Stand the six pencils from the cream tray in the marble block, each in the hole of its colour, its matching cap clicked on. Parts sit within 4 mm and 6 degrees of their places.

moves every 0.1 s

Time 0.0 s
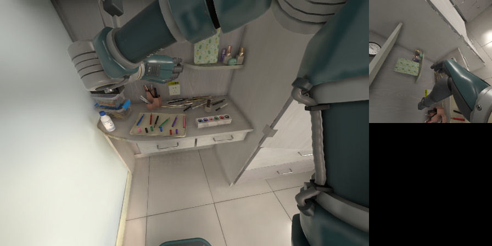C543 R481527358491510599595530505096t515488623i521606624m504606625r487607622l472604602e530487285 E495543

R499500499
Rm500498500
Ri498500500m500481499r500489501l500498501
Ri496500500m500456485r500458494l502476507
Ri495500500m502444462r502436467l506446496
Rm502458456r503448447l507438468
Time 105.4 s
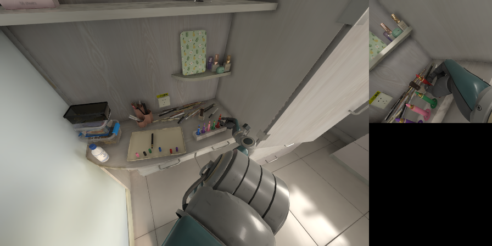C548 R558636381424522562563500577001t516534625i516557626m506544567r489541559l479540554e516636280 E447547

R499503499
R500504499
R500505499
R500505499
R500505499
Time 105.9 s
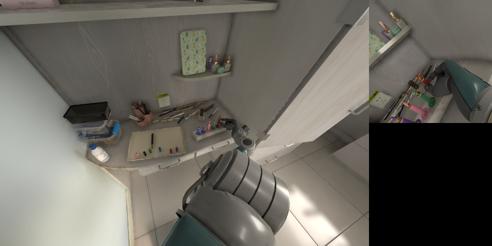C548 R557638381424521562563500577001t516534625i516557626m506544567r489541559l479540554e516636279 E447547

R500506499
R500506499
R499505499
R499505499t501506498r500500501
R500505499
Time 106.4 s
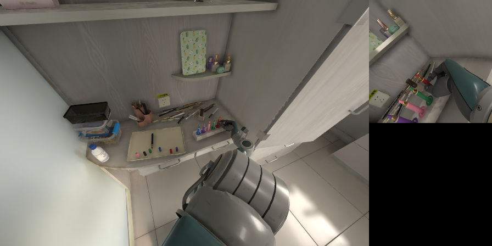C548 R557641381424522562563500577001t516534625i516557626m506544567r489541559l479540554e516636279 E447547

R500505499
R500504499
R499504499
R500504499
hold
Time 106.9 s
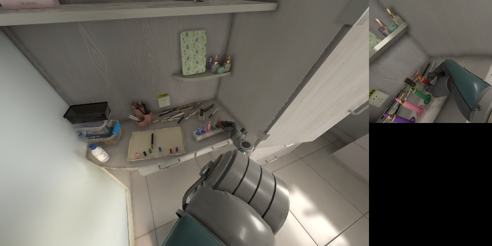C548 R558644381424521562563500577001t517535624i516557626m506544567r490541560l479540554e517636279 E447547

R500499499t500507498i501493498r500500499
Rm500500499r500501498l500501499
R499499500
Rm500500498l500501499
hold
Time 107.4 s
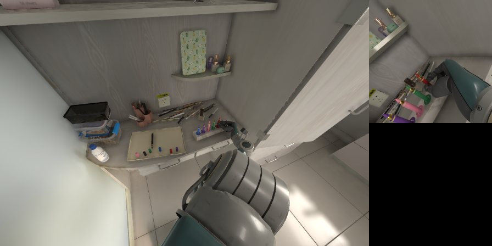C548 R558643381424521562563500577001t517535624i517557626m506544566r490542558l478541553e517636279 E447547

hold
Rt500504499i500496499
R499500499500499500500t500501500i500499500m500500501
Rt500499500i500501500
Rt500498500i500502500
Rt500498500i500502500
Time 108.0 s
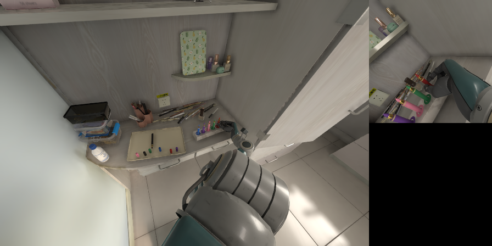C548 R557644381424521561563500578003t517533625i516558626m506545566r490542558l478541553e517636279 E447547

R500499499t500497500i500503500
Rt499493500i499508499m500500502r500500502l500500502
R502498497t499495500m500498504r500500503l500500503
R505495492499500498500t499498500i499505499m500499504r500498506l501498505
R507492485497500496500m500500502l501498503
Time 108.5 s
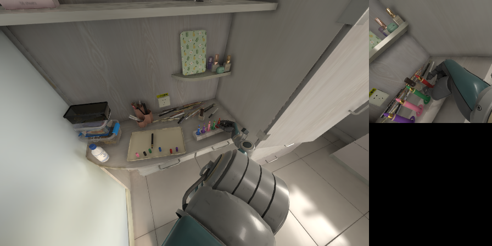C548 R558643380424523561563500578012t516527625i516566625m506543569r490542561l478541556e518636278 E447547

R504490480493499492500m500500502l501499503
R497490477491498488500m500500502r500500502
R484492478488496483500m500500502r500500502l500500502
R473495480485494479500m500500502e489501489
R466496480484492477500m500500502e487500491
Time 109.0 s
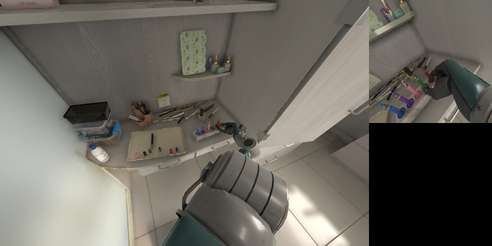C548 R554640370431551550559500581012t515528625i516566625m506543572r490540566l478539559e517637269 E447547

R463496480484490476500m500500502
R462497477485489475500e507501476
R463498476487487475500e525501469
R462499477489485476500e540499469
R462499479490484476500e550497478
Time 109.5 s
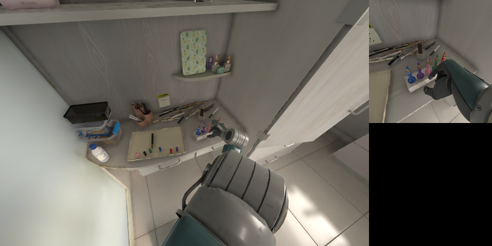C548 R536640357455587521541500591012t515528625i516566625m506543574r490540566l478539560e523637256 E447547

R461500481491483476500e555494489
R460500483493481477500e558491501
R459500486495479478500e559487515
R458501487497478479500e558484529
R458502489499476480500e545484537
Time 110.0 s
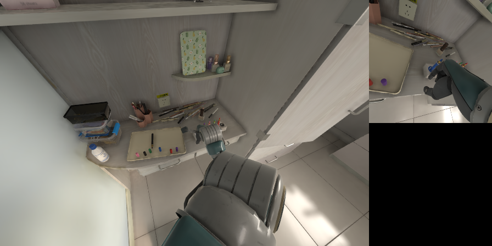C548 R517640349491600501508499600012t515528625i516566625m506543574r490540566l478539560e552632259 E447547

R458502491500475481500e524489539
R457501494502474483500
R456501496503474484500
R457501498505473486500
R458501501506472488500
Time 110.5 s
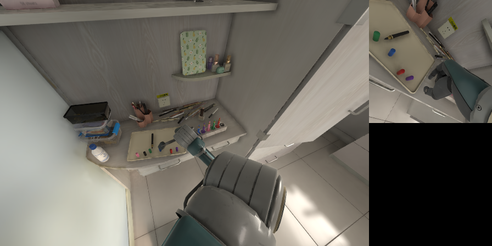C548 R498641347519598507467500594012t515528625i516566625m506543574r490540566l478539560e557628278 E447547

R459501503506471490500
R459501505506471491500
R458501508506471493500
R458501510507471495500
R459501511506470497500
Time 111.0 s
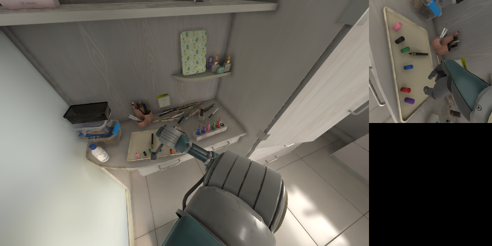C548 R475642351527591533421501562012t515528625i516566625m506543574r490540566l478539560e554624295 E447547

R460501510506470498500
R462500509506469499500
R465502508505470499500
R471507506504472500500
R477512505503474501500
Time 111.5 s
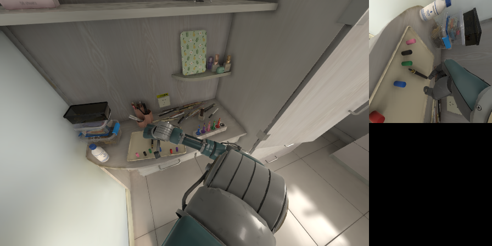C548 R456644357509586551401502514012t515528625i515566625m506543574r490540566l478539560e553617309 E447547

R484513503502478502500
R489511502501483502500
R494506501500489502500
R498502500500493501500
R500499499
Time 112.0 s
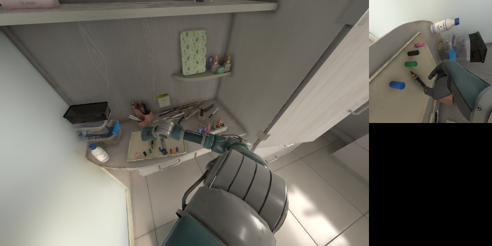C548 R450649358493585553401500487012t515528625i515566625m506543574r490540566l478539560e555611315 E447547

hold
hold
hold
hold
R499502500501499500500
R498505500
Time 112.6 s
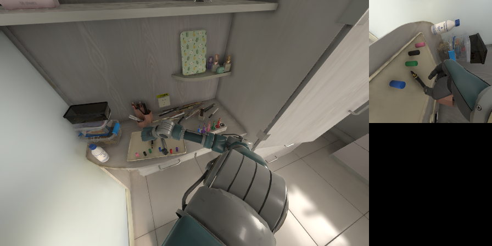C548 R450650358492584553401500485012t515528625i515566625m506543574r490540566l478539560e555610315 E447547

R498509500
R499513499
R500514498
R500513498t500503500i500498500
R500509499t500505500i500496500
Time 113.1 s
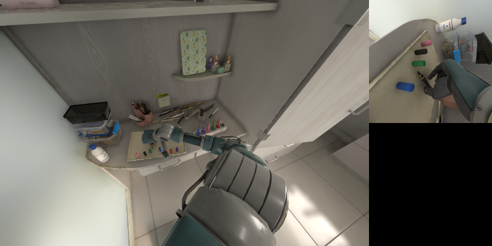C548 R449655358492584553401500485011t516528625i516566625m506543574r490540566l478539560e554612314 E447547

R500505499t500505500i500496500
R500502499t500505500i500496500
Rt500505500i500495500
Rt500506500i500495500
Rt500506500i501494500
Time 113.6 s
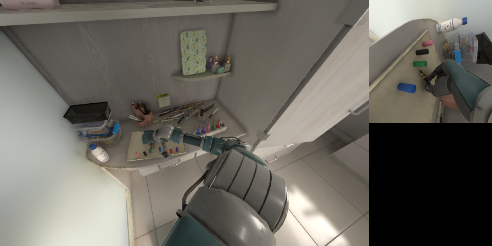C548 R449657358492584553401500484002t515536625i515561626m506543574r490540566l478539560e554613314 E447547

R501501500500500500500t500506500i501493500
Rt501503499i501495499
Rt501507497i501491497m500500499r500500498l501500499
R501501499t502512495i502487495m500500497r500500497l501500497
R501495499
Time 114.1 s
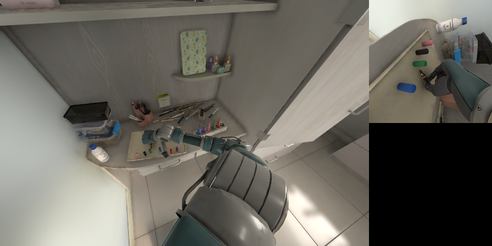C548 R449657359491584553401500484000t515537625i515560626m506543573r490540565l479539559e554613314 E447547

R502486499t501512496i502487495m500500497r500500497l501500497
R501472499t501511497i502489497m500500497r500500497l501500497
R500462499t500508498i501493498m500500497
R499456498t501507498i501494498m500500497r500500497l500500498
R500453499m500500497r500501498l500501499
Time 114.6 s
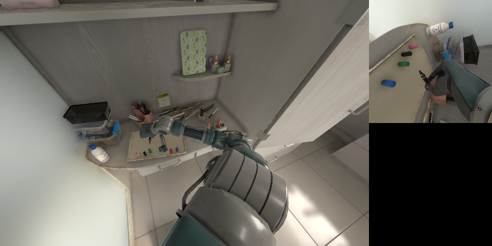C548 R449642358491584554401500484000t515537625i516559626m506544568r490540560l479539554e555608318 E447547

R500452499
R500453499l500501500
R503459499499502500500
R507467500498505500500e500490508
R515477503497510499500e504494503
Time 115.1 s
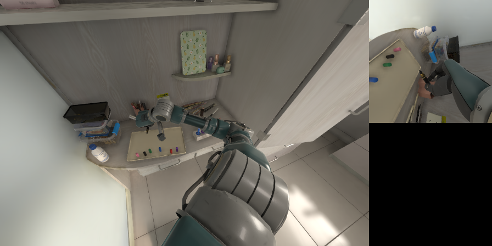C548 R451621359493585553401500488000t515537625i516559626m506544566r490541559l479541554e555600325 E447547

R523485505496515499500t500507498m500500501r500501501e510496498
R533491508494521500500e516496494
R541494509492526501500e520498490
R546495511490528502500e521500487
R548495512489529503500t500508497i501493498r500500499e519504484
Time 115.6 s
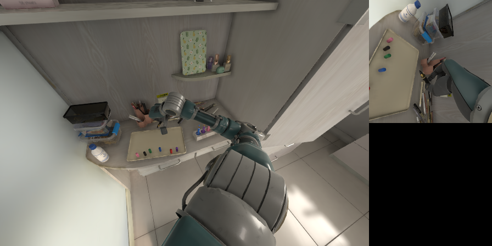C548 R471616363511592538405499530000t515537625i516559626m506544567r490542560l479541554e562599321 E447547

R549495513489530504500t500510497i501491498m500500499l500500499e516508481
R550495513489530505500t501511497m500501498r500501498
R551495512488529507500t501511497i502489497m500500497r500501498l500501498
R551495512488529509500t501512496i502488496m500501498r499501498
R551496513489529510500i502487496m500501498r499501498l500501498
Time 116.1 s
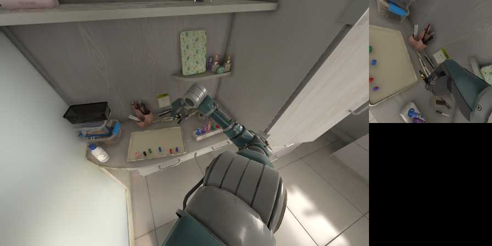C548 R495614369513598514429499571000t515538625i516559626m507544565r490543558l478541552e569605310 E447547

R552496513490528512500
R553496512491527514500
R553496512492526516500
R553496511493525517500
R553497511494525519500
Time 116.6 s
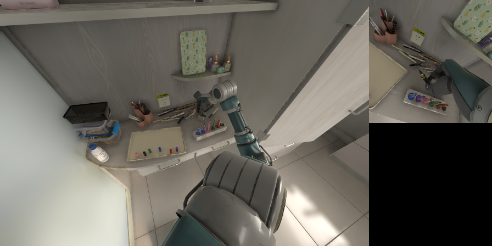C548 R524611375484599496474499597000t515537625i516559626m507545563r489543557l478542551e569614298 E447547

R554497511496524520500
R553497510497523521500
R553497509499522523500
R552498509501521524500
R549498508503520524500t502512496i502489496m500500499r500500499
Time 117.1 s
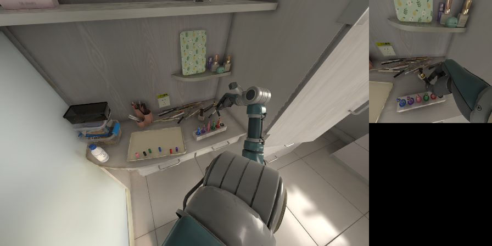C548 R550609381446584508514500599000t515537625i516559626m507545563r490543557l478542551e563621291 E447547

R545499507505519523500t502513496i502488496
R537502505506517522500
R528507504506514520500
R518515502505510516500
R510524501505507511500t501509497i501491497
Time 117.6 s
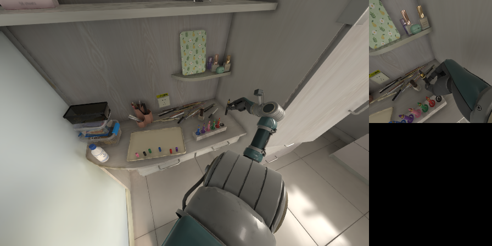C548 R565613384425558531538501592000t515537625i516559626m507545563r490543556l478542551e554627288 E447547

R504533500503505507500t501507498i501494498m500499501r500500501l501500501
R501538500502503504500m500499503r500499502l501499502
R500538499t501507498r500499503
R499533499m500500503l500499502
R499523499m500500502
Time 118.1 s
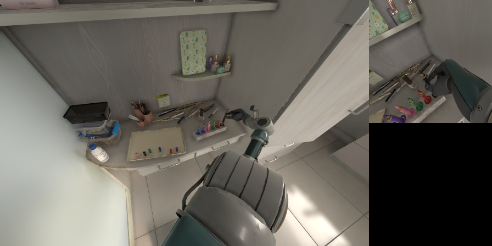C548 R566631385423553535542500591000t515537625i516559626m507544566r490542559l478541553e547631283 E447547

R499514500
R499507499l501500501
hold
hold
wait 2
R499499500501500499500
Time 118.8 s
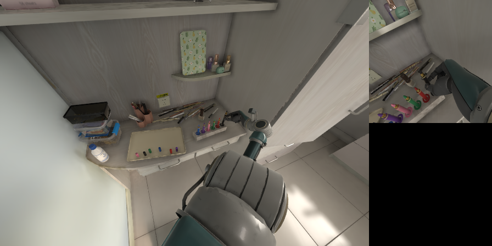C548 R566634385423554535542500591000t515537625i516559626m507544567r490542559l479541554e546632282 E447547

R498501501501500498500
R498503500501500497500
R499504500
R499504499
R499504499
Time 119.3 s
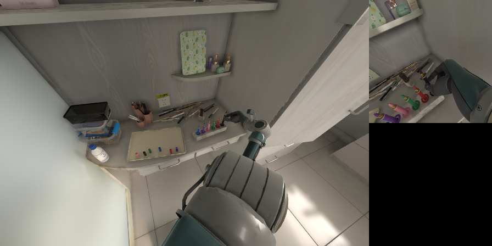C548 R566635385425556536542498591000t515537625i516559626m507544567r490542559l479541554e545632281 E447547

R499504499
R499503499
R499502499
R500502500
R500503500
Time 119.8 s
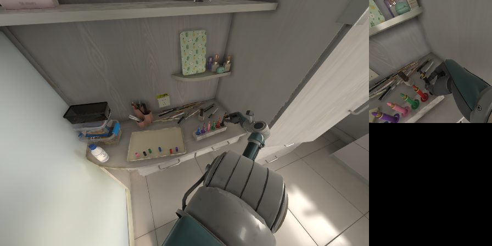C548 R566637385425556536542498591000t515537625i516559626m507544567r490542559l479541554e545632281 E447547

hold
R499503499
R499504499e496500503
R499505499
R499505499
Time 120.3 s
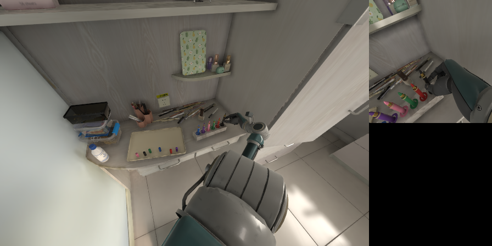C548 R566639385425556536541498591000t515537625i516559626m507544567r490542559l479541554e544632282 E447547

R500505499
R500505499
R500505499
R499505499
R499505499
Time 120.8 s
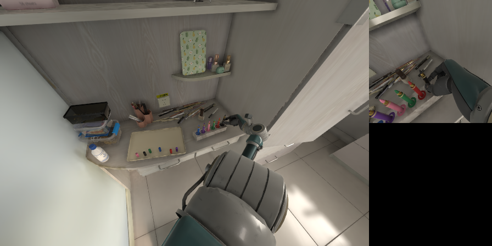C548 R566642385425556536542498591000t515537625i516559626m507544567r490542559l479541554e543633281 E447547

R499505500
R499505500
R499505500
R500505499
R500504499
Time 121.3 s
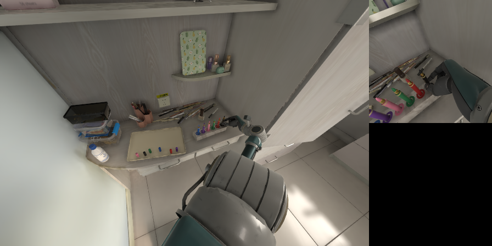C548 R566645385425556536541498591000t516537625i516559626m507544567r490542559l479541554e543633281 E447547

R499499499t499508498i501492498
Rm500500499l500500499
Rr500500499
hold
hold
hold
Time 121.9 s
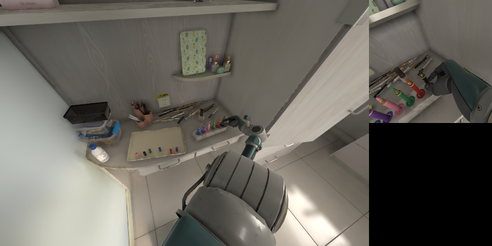C548 R566645385425556536542498591000t515537625i516559626m507544566r490542559l478540553e543633281 E447547

R500500499t500506498i501494498
R500500500500499500500t500502500i500498500
Rt500499500i500501500
Rt500499500i500502500
R499500499t500498500
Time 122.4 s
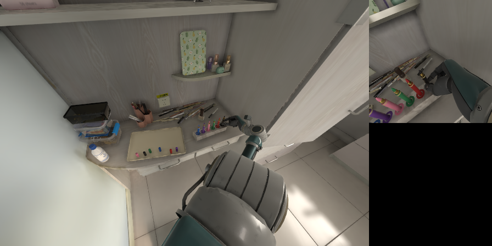C548 R566645385425556535541498591002t516535625i516560626m507544566r490542558l478540553e544633281 E447547

Rt500498500i500503500
R500498498t499493499i499505499m500500502r500499502l500500501
R502495498t499493499i499506499m500501503r500500502l500499504
R508489495i499504499m500501504r500500502
R513482492501501500500i500501500m499501503r500500502l501499504
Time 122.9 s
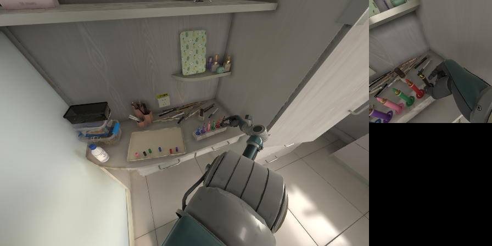C548 R567643384425556535541498591012t515528625i515566625m507545569r490542561l478540556e545632281 E447547

R512478486500501499500r500500502
R504478480499500497500m500500502r500500502
R488484473498499495500m500500502r500500502l500500502
R472492468497498493500t500499500i499501500r500500502
R455499462495497491500m500500501e475510466
